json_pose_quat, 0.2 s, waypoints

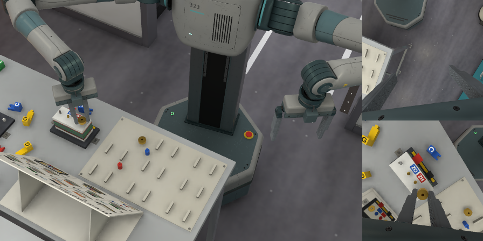R 521 -317 961, 0 0 -100, -58 81 0, 27. L 449 360 1092, 0 0 -100, -39 92 0, 128. Base. Camera 1326 264 2279, -56 -17 -81, -31 95 2
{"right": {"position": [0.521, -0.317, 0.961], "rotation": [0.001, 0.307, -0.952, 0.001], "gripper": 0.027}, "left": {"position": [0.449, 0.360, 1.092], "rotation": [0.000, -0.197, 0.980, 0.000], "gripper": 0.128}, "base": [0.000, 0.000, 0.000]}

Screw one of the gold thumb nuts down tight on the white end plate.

{"right": {"position": [0.521, -0.317, 0.954], "rotation": [0.000, 0.307, -0.952, 0.001], "gripper": 0.020}}
